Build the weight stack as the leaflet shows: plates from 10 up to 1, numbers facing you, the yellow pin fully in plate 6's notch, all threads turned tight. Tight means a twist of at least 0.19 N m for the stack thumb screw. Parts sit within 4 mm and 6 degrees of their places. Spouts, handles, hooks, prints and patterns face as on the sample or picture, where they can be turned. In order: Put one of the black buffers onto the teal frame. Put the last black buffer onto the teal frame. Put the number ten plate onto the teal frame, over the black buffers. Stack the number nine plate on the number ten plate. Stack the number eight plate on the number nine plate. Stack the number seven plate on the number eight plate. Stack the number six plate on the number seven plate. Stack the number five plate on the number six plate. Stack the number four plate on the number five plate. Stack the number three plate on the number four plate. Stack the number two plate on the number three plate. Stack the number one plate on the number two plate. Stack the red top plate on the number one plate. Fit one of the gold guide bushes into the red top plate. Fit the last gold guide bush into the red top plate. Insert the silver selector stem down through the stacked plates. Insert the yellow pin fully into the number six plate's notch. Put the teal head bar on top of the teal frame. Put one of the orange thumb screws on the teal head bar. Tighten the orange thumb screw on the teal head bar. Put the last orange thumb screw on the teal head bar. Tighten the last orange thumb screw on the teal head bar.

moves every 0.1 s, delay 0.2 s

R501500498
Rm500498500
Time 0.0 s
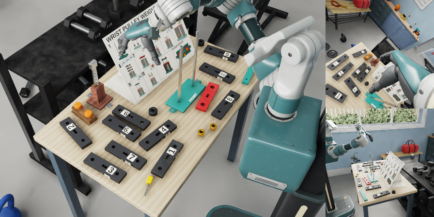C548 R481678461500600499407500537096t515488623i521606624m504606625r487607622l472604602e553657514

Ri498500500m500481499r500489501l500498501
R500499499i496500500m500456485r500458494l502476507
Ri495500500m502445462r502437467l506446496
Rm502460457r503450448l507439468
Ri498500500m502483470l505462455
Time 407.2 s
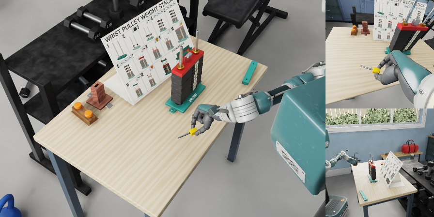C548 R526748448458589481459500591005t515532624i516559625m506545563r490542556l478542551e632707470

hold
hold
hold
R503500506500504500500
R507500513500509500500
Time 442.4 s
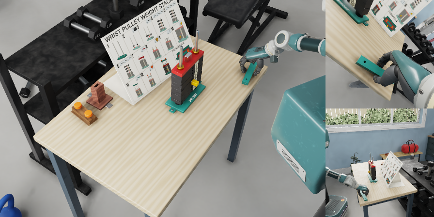C548 R594771549497600501410497543032t515524625i524572625m506570626r490540566l478539560e656689477

Rt500505500i500496500m500494500
Rt500499499i500496500m500499499
Ri500496500m500500499
Ri500495500
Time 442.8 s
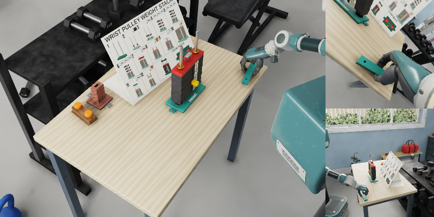C548 R594771549497600501410497543026t515526625i524567625m506566626r490540566l478539560e656689477

Rt501513497i500497499m500494498r500500499l501500499
Rt502524494i499493498m499489497r500500497l501500497
Rt503531490i498489496m499486495
Ri498488496r500500497l501500497
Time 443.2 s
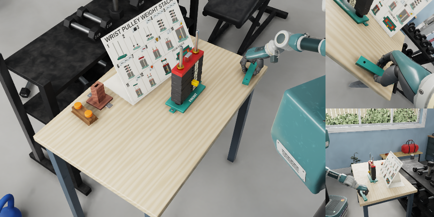C548 R594771549497600501410497543023t515527624i524565625m506565625r490540565l479539559e656689477

Ri498487496m500485494r500500497l500500497
Rr500500497
Rr500500497l500500498
Rr500500497l500501498
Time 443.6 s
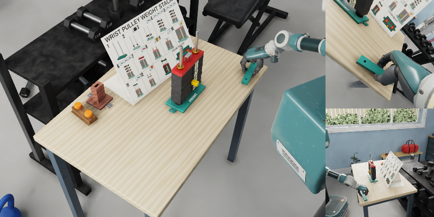C548 R594771549497600501410497543022t516528624i523565625m507565625r490540561l479539555e656689477

R500494499
R500484499r500501498l500501498
R499470499
R499457498e517476503
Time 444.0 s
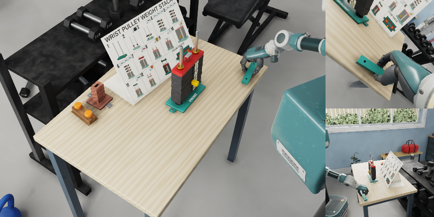C548 R594769549497600501410497543022t516528624i523565625m507565625r490540558l478540553e658687477

R492453494r500501499l500501499e516473503
R480454487e511473504
R469457481500501500500
R465458479r499501499
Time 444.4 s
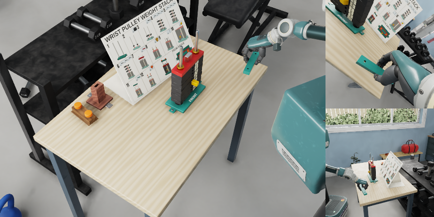C548 R590751547497600501410497543022t516528624i523565625m507565625r490541557l478542551e664677479

R465458478
R466458478
R466458477500501500500
R467458477500502500500e491480507
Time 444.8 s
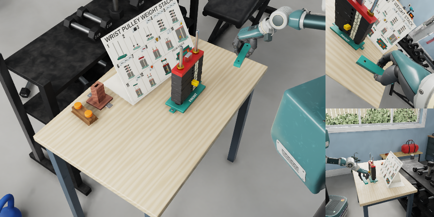C548 R576734539497600502410497543022t516528624i523565625m507565625r490542556l478542551e664668481

R468457477
R468456478499502501500
R468457478499502500500
R468457478500502500500
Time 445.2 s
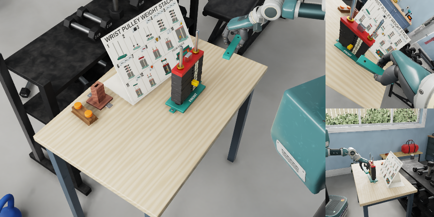C548 R563717529497600501411497546022t516528624i523565625m507565625r490542556l478542551e660660484

R466458478500502500500
R465459479500503500500
R461462481500503500500e470480507
R457467482500503500500t502527490m498485493r500501499e462481507
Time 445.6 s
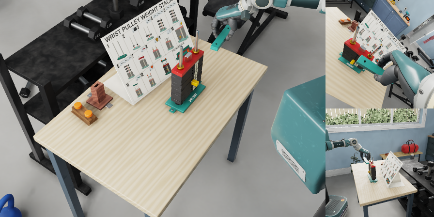C548 R549699521497600501413497549022t516528624i523565625m507565625r490542556l478542551e652653487

R453475486500503500500e458483505
R451483490500503500500
R458494493500503500500
R471506495
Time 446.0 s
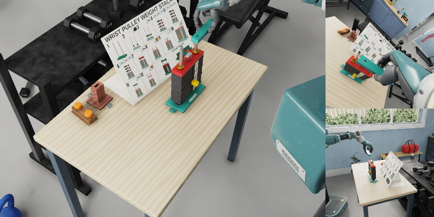C548 R530689515498600501415497553022t516528624i523565625m505565625r490543556l478542551e634646489

R486512497
R496507498
hold
hold
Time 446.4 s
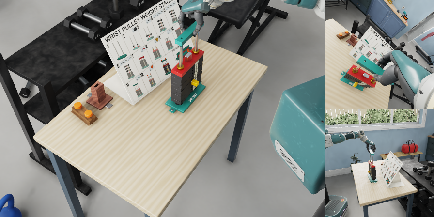C548 R522692514498600501416497554022t516528624i523565625m505565625r490543556l478542551e626647489

hold
hold
Rt501527491
hold
hold
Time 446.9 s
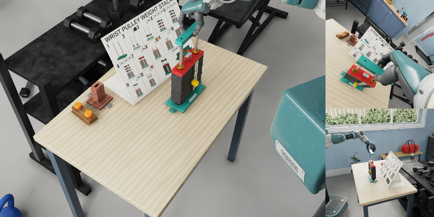C548 R522692514497600501416497554022t515528624i523565625m505565625r490543556l478542551e626647489

R499500498
hold
hold
hold
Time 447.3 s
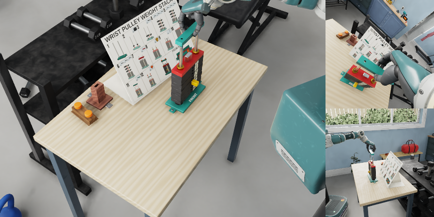C548 R522692514497600501416497554022t515528624i523565625m505565625r490543556l478542551e626648489

R500502499499499501500
R500505500498498502500
R500508501498498502500
R499507501498498502500
hold
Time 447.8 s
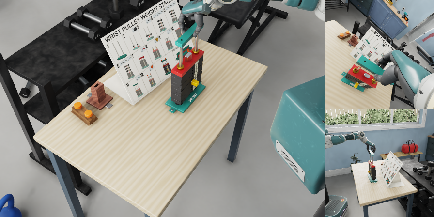C548 R522694515495600499415497552022t515528624i523565625m505565625r490543556l478542551e627650489

R499501498t500527490
hold
hold
hold
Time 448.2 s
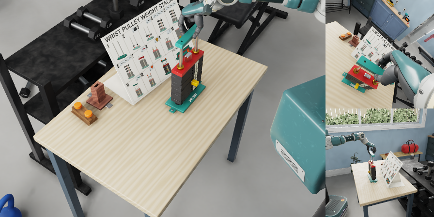C548 R522696515494600497414496551022t514528624i523565625m505565625r490543556l478542551e627651489

R500498499500501499500
R500498498501502498500
hold
hold
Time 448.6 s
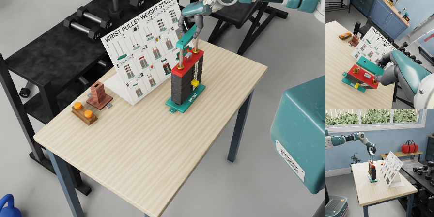C548 R522695515496600498415497553022t514528624i523565625m505565625r490543556l478542551e627650489

hold
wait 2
R500498499500502500500
R500498499500503499500
hold
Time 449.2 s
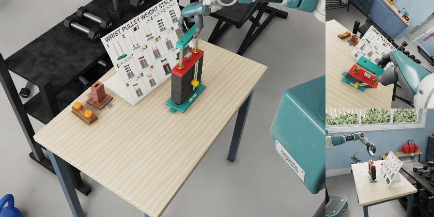C548 R522695515496600498416498554022t514528624i523565625m505565625r490543556l478542551e627650489

hold
hold
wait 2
R499503499501501501500
R499507499
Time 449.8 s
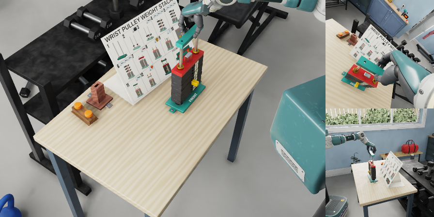C548 R522695515497600498417498555022t514528624i523565625m505565625r490543556l478542551e626650489

R500509498
R500509498t503527490
hold
hold
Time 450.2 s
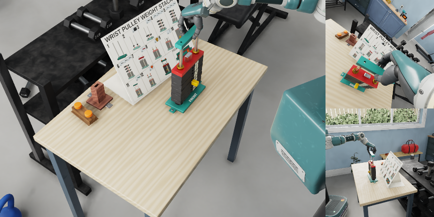C548 R521697515495600500417496556022t514528624i523565625m505565625r490543556l478542551e627651489

hold
R500504498
R500501498
hold
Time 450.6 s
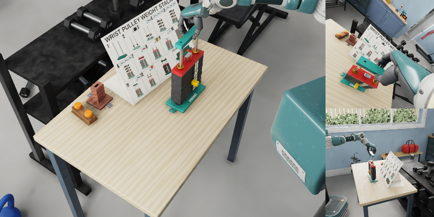C548 R521697515495600499417497556022t514528624i523565625m505565625r490543556l478542551e626651489

R501501497
hold
hold
hold
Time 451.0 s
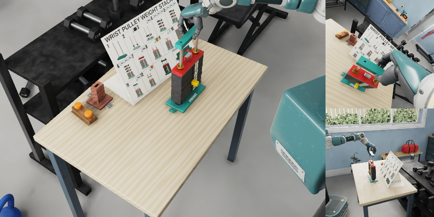C548 R522697515496600499417497556022t514528624i523565625m505565625r490543556l478542551e626651489

R498499499500501500500
R498498498
R499498497
R500498497
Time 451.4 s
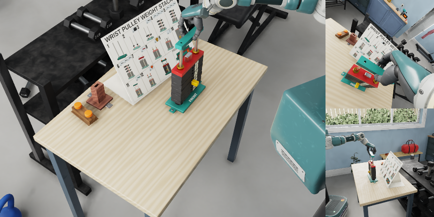C548 R522697515496600499418497556022t514528624i523565625m505565625r490543556l478542551e626651489

R501498498
R502499498
R502499499
R501499500e499496500
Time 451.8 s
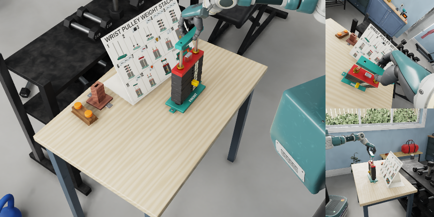C548 R522697514496600499418497557022t514528624i523565625m505565625r490543556l478542551e627651489

R499499500e497497500
R499499500
R498499500
hold
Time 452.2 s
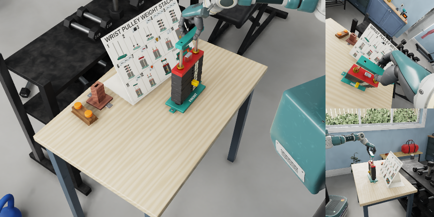C548 R522697515496600499417497556022t515528624i523565625m505565625r490543556l478542551e627650489

R498499498
hold
R500500497
R501502497
R501504498
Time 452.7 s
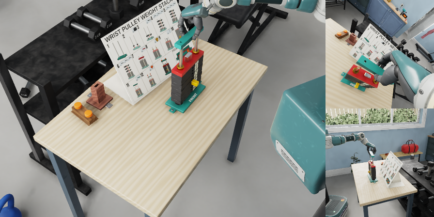C548 R522697515496600499418497557022t515528624i523565625m505565625r490543556l478542551e626650489

R500504499
R499503499
hold
hold
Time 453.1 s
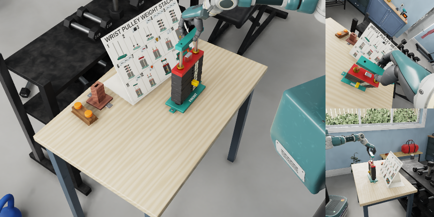C548 R522699515496600499417497556022t515528624i523565625m505565625r490543556l478542551e627651489

Rt501514496i499493498m500492497
Rt501500500i500500501m500499500
R500502498t500499500i500501500m500501500
R500502498t500499500i500502500m500502500
Rt500499500i500502500m500502500
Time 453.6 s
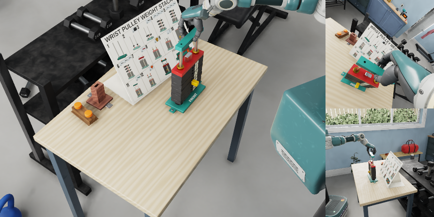C548 R522699515496600499417497556026t514525624i523566626m505566625r490543556l478542551e627651489

Rt500498500i500503500m500503500
Rt500492500i500508500m500508500r500500503l501498502
Ri500508500m501508500r500499504l501498503
Rm501506500r500498507l501498506
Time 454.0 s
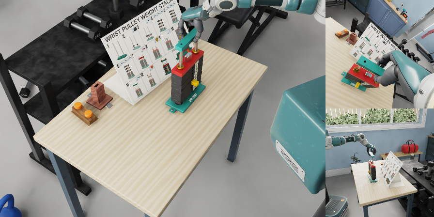C548 R522699515496600499418497556033t514522624i523570626m505570625r490543556l478541552e627651489

hold
Rt501500500i501501500r500501503
Rr500500502l500500502
Rr500500502l500500502
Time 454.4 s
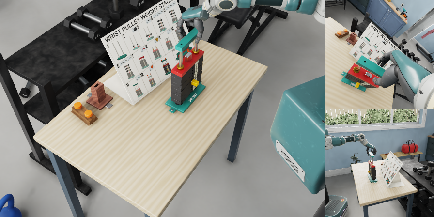C548 R522699515496600499418497556044t515517624i524576626m506576625r490541563l479539557e627651489

Rr500499502
hold
Rr500499501
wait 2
R499492498
R500479498
R505468504
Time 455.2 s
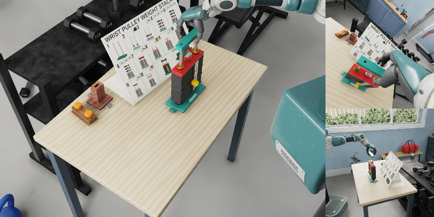C548 R522698515496600499418497557044t515517624i524576626m506576625r490540566l479539559e627651489

R514466513
R520471520
R523480523e515491499
R517488518e511494499
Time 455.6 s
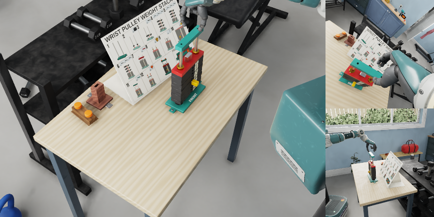C548 R527686520496600499418497556044t515517624i524576626m506576625r490540566l479539559e630646489

R508495508e504499500
hold
hold
hold
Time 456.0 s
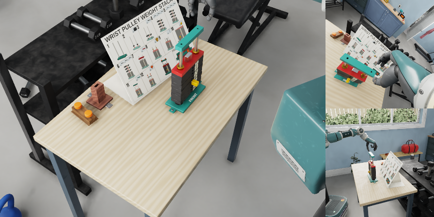C548 R532683525496600499418497556044t515517624i524576626m506576625r490540566l479539559e633644489

hold
B500500501
B501505508
B503515520
B504526535
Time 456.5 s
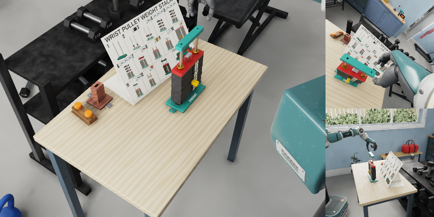C548 R531683525496600499417497556044t515517624i524576626m506576625r490540566l479539559e632645489

B505536549
B506544560
B507551568
B506554573
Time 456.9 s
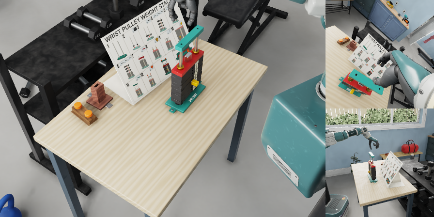C548 R503683512496600498412497547044t515517624i524576626m506576625r490540566l479539559e602644487

B506556576
B506555575
B506552571
B505546564
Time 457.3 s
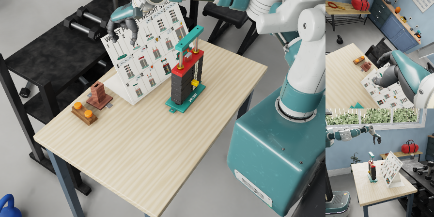C548 R448683475497600498403497524044t515517624i524576626m506576625r490540566l479539559e556644477

B504539554
B504531542
B503521529
B502510514
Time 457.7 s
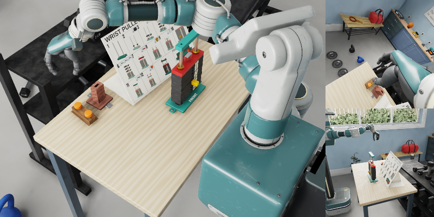C548 R420683445497600497400498509044t515517624i524576626m506576625r490540566l479539559e524644462

hold
hold
hold
hold
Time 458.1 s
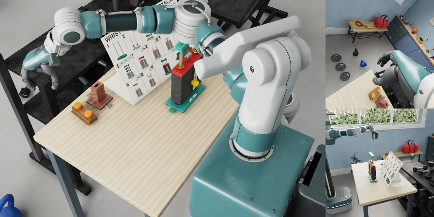C548 R413683437497600497400497505044t515517624i524576626m506576625r490540566l479539559e519644459

hold
hold
hold
hold
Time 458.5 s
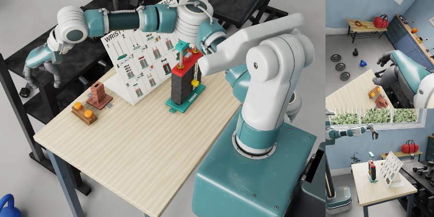C548 R413683437497600497400497505044t515517624i524576626m506576625r490540566l479539559e519645459

hold
hold
R502512506500505500500
R505525515500510500500
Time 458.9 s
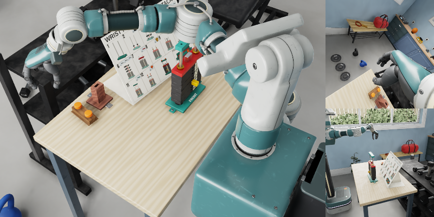C548 R414683437497600497400497505044t515517624i524576626m506576625r490540566l479539559e519645459

R507536522500514499500
R508539526501516499500
R508542526501517500500
R508542526501517500500e506516503
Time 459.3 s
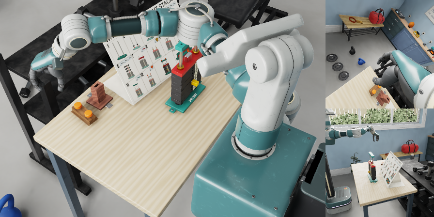C548 R415694445498600497402498521044t515517624i524576626m506576625r490540566l479539559e522650461

R508542526501517500500
R508542526501517499500
R508543526500517499500
R508543527500517499500e497518497
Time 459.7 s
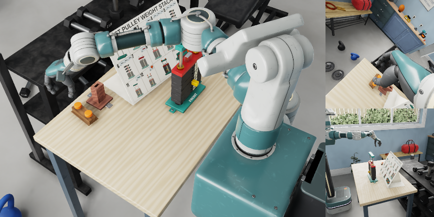C548 R418712457497600499410498544044t515517624i524576626m506576625r490540566l479539559e524657462

R508542527501517500500e495518496
R508541526501517500500e495517495
R508542526501517499500
R507540526501517499500
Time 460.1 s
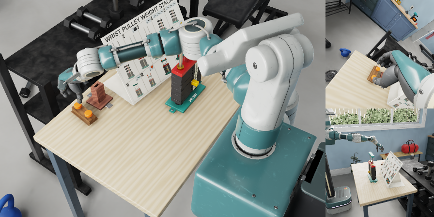C548 R422732470498600499426499567044t515517624i524576626m506576625r490540566l479539559e523665461

R507534521500514500500
R506525516500510500500
R503513508501506500500
R501504501
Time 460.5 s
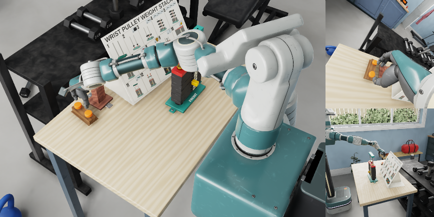C548 R424747480499600499441500581044t515517624i524576626m506576625r490540566l479539559e520672458

hold
hold
hold
R501513501
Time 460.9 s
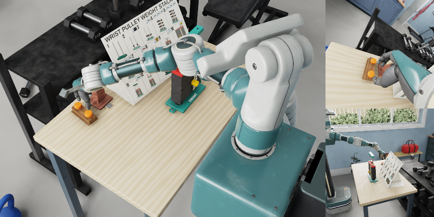C548 R424748481499600500443500582044t515517624i524576626m506576625r490540566l479539559e519673457

R503526502
R503531501
R502525500
R502521499e493509492
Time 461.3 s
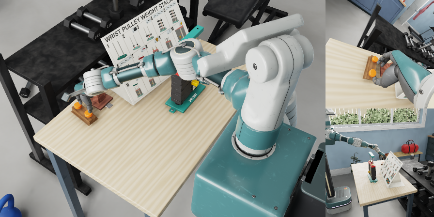C548 R425757482499600500443500582044t515517624i524576626m506576625r490540566l479539559e518678455

R501517499
R500509499
hold
hold
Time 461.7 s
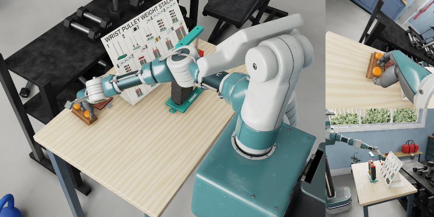C548 R425764482499600500443500582044t515517624i524576626m506576625r490540566l479539559e516681452

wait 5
Rt500506500i500494500m500495500
Rt500511500i500488500m500489500
Rt500512500i500488500m500489500
Rt500505499i499497499m500498499
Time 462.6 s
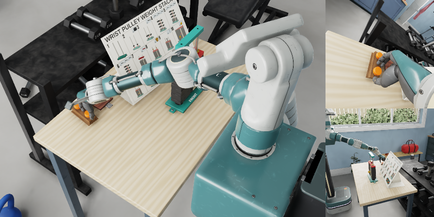C548 R425764482499600500443499582033t515523625i524570626m506571625r490540566l479539559e516681452

Rt501512497i499494498m500496498r500500498l500500498
Rt502519494i498491497m500492497r500500497l501500497
Rt502519494i499489497r500500497
Rt502519494i499489497m499491497r500500497l501501497
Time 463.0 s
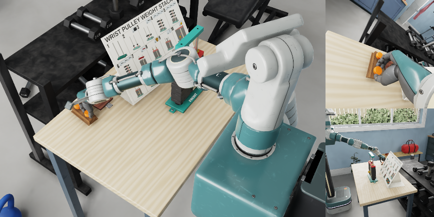C548 R425764482499600500443499582022t515529624i524566625m506566624r490540564l479539558e516681452

Rr500500497
Ri498489497r500500497l500500498
Rr500500497l500500498
R501494499
